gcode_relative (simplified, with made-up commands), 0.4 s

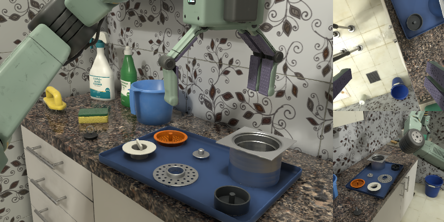R 558 -132 1089, 2 1 -100, 96 -28 2, 120. Base. Camera 235 -420 1211, 60 73 -31, 78 -63 1

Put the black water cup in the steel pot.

G91 G1 X43.3 Y26.7 Z-41.2 A-3.0 B-11.1 C-0.3 S70.9
M100 (base) 0.3 0.0 0.0
